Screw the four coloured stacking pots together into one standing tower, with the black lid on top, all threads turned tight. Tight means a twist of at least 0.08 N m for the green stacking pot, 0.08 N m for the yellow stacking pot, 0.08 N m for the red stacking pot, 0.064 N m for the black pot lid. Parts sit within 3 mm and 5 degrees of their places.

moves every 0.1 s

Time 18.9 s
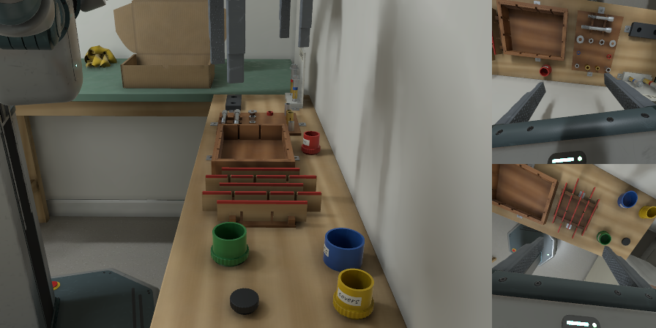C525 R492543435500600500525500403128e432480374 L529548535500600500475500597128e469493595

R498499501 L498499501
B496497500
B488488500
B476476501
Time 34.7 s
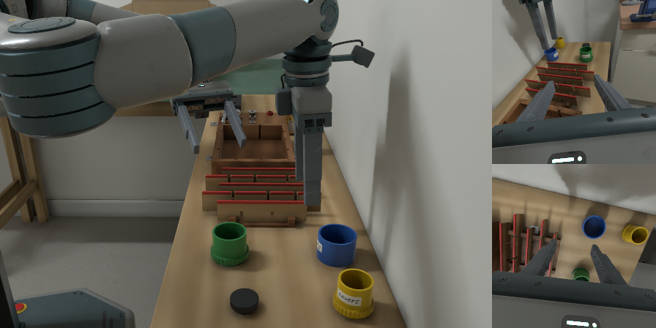C525 R526586409506600501504500400074e454526358 L487585457531541414406500466085e444556597

R533521466500504502506
R527516473499503501500
R518510481499503501500
hold
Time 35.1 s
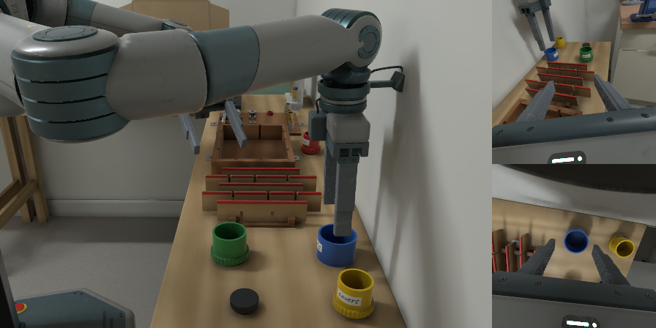C525 R535592400503600500500500400080e457528361 L488586457531541414406500466085e444556597

R503501496
hold
hold
hold
hold
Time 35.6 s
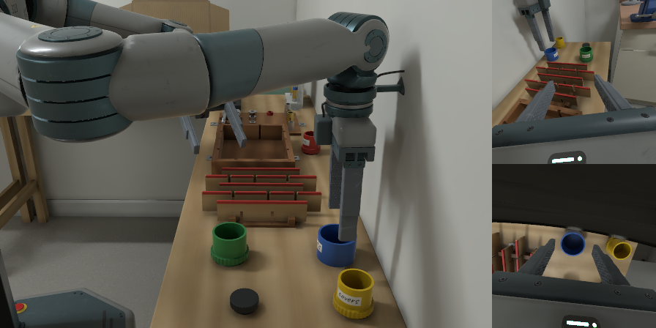C525 R537593398503600500499500400080e457529361 L487586457531541414406500466085e444556597

R498503502
R497508502
R497519502
R497527502
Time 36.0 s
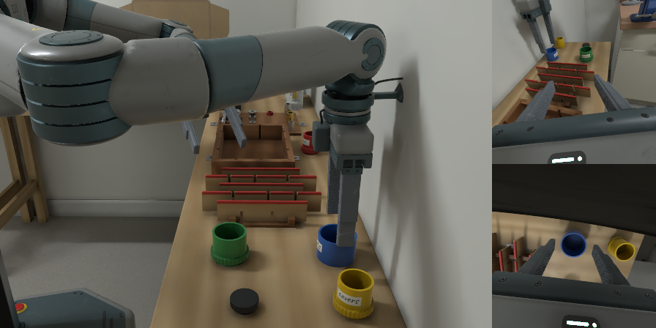C525 R536596399503600500499500400080e457530361 L487586457531541414406500466085e444556597

R498527502500500499500
R498522502
R499512501
hold
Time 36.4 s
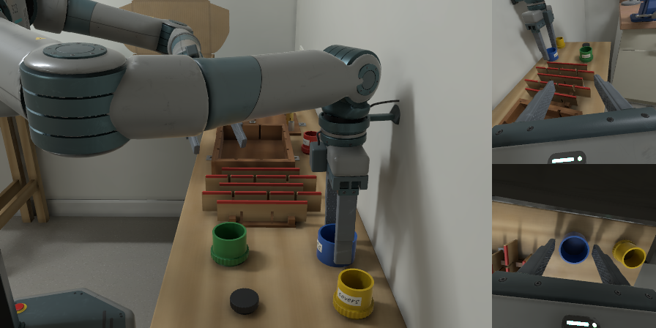C525 R536603399504600500499500400080e457532361 L487586457531541414406500466085e444556597

hold
hold
R499498501500500500476
hold
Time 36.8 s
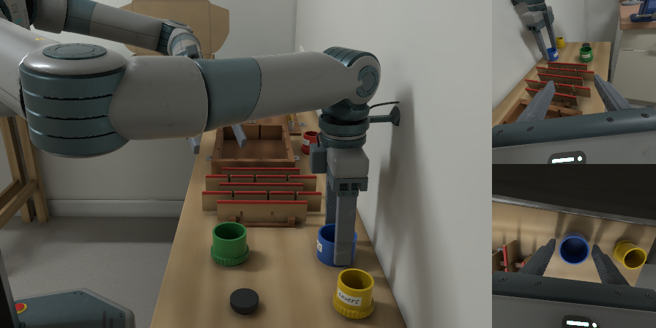C525 R536604399504600500499500400063e457533361 L487586457531541414406500466085e444556597

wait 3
R499498501500500500497
hold
R499499501500500500497
R498499501500500500497
R498499500500500500497
R498498500500500500497
hold
R499498501500500500497
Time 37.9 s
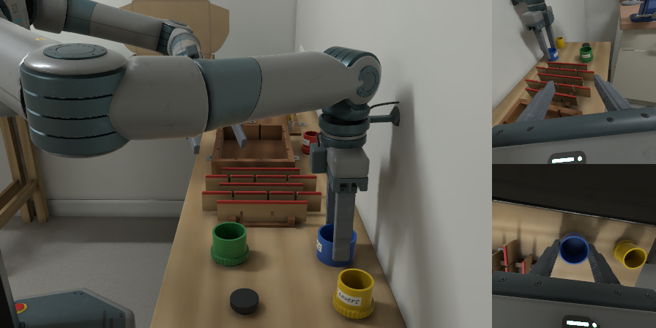C525 R536604399503600500499500400059e457533361 L487586457531541414406500466085e444556597

R499498500500500499497
R499498500500500499497
R499498500500500500497
R499498501500500500497
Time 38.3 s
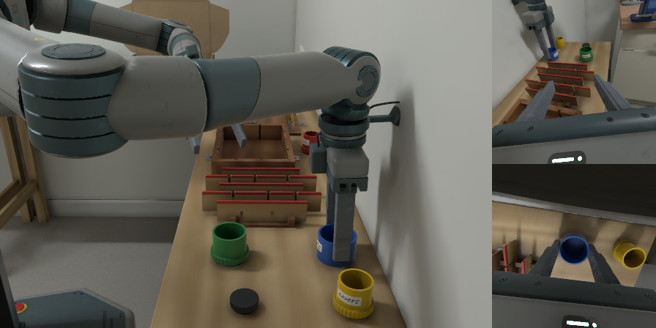C525 R536604399504600500499500400059e457533361 L487586457531541414406500466085e444556597

R499498501500500500497
R499498501500500500497
R498498501500500500497
R498496501500500500497
R499492501500500500497
R499481501500499500497
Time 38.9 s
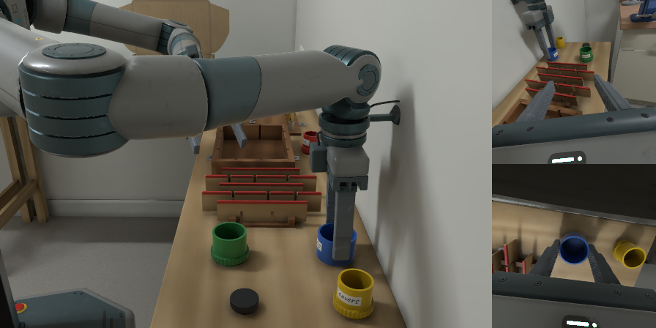C525 R536603399504600500499500400059e457532361 L487586457531541414406500466085e444556597

R499465501500499500497
R495454504500498500500
R489449510500497500497
R479457520499497500497e499484498
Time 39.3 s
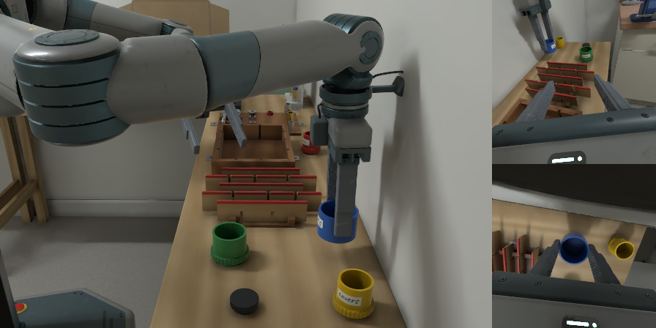C525 R535591400504600500501500400059e457529360 L487586457531541414406500466085e444556597

R468470532500496500497
R458484542500496500497
R451493549500496500497
R447497553500497500497
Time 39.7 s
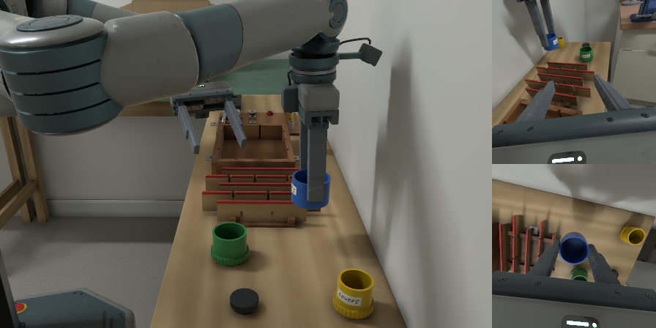C525 R524584411504600500506500400059e455526358 L487586457531541414406500466085e444556597

R445499555500497501497
R444499556500496501497
R444499556500496501497e511499510
R447499553501496501497 L499499499
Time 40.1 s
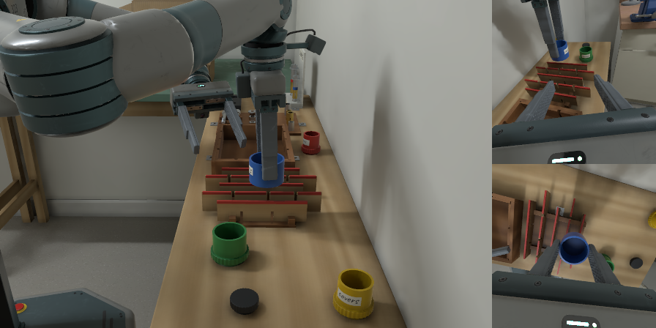C525 R507584428505600500509499400059e456526359 L487586457531541414406500466085e444556597

R453500547501497501497 L501499496
R463499537501497501497 L504499487
R475500525 L508499475
R486499514 L512499465
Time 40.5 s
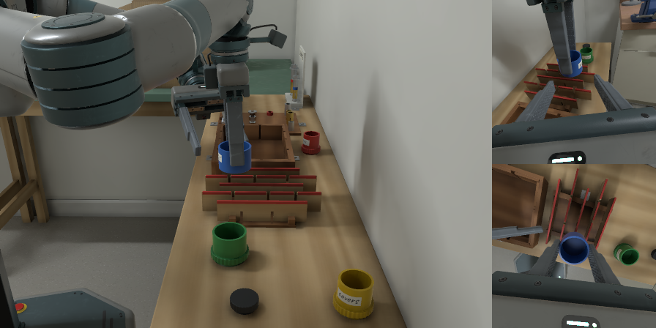C525 R494584441504600500513500401059e459526363 L489586453531541414406500466085e446556593

L513499459e515499459
L512499463e513497463
R498499502 L508498473e510495472
L504498485e505499483
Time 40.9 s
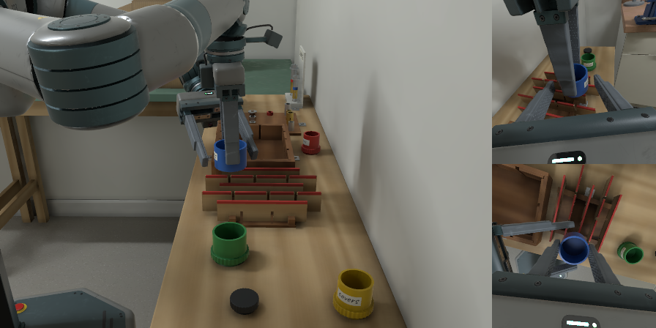C525 R493584442504600501513500401059e460526364 L493586441531541414406500466085e450555582

Le503499491
hold
L499499500
L499499500
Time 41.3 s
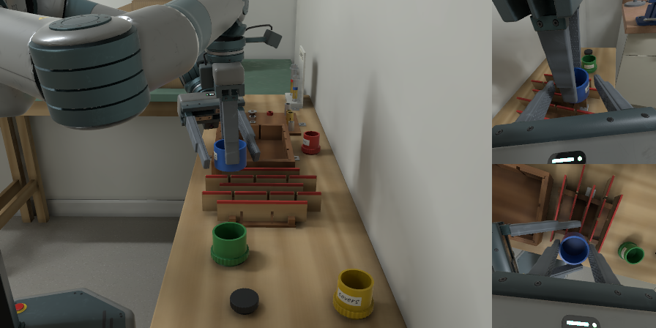C525 R493584443504600501513500401059e460526364 L494586440531541414406500466085e451555580

L499499500500500500470
hold
hold
L499499501500500500494
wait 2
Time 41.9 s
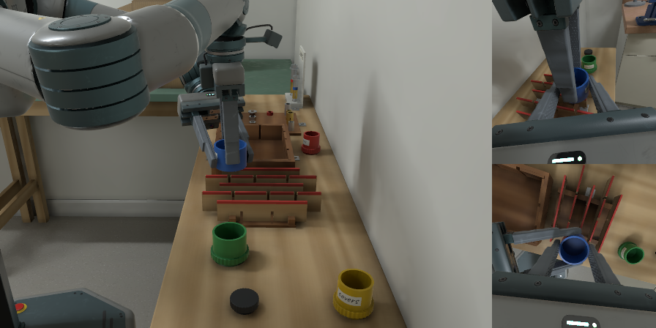C525 R493584443504600501513500401059e460526364 L494586439531541414406500466059e451555580

hold
hold
R498499501
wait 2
R498499501500499500515
R498497501
R499493501
R499486500
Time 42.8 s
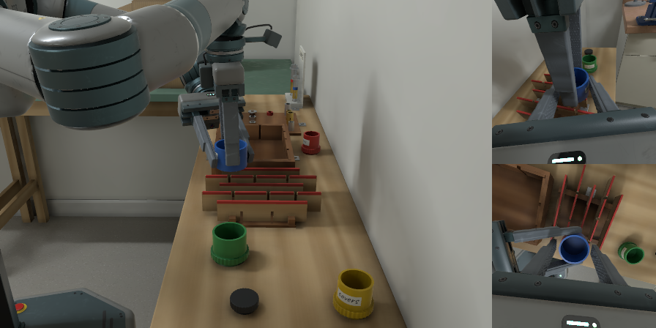C525 R493584443504600501514500401074e460526364 L494586440531541414406500466059e451555580

R499475498500501500500
R499466493500502500500
R499467479499504501500
R499477464499505501500
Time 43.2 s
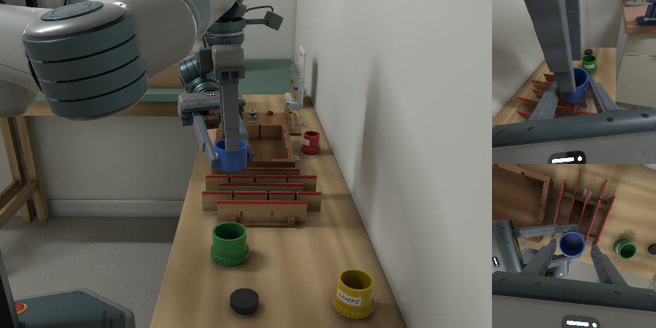C525 R493575441504600501512500401074e459523363 L494586440531541414406500466059e451555580

R499496447499505501500e466498469
R499515434500505501500e455503462
R499532427500505502500
R499542425500505502500
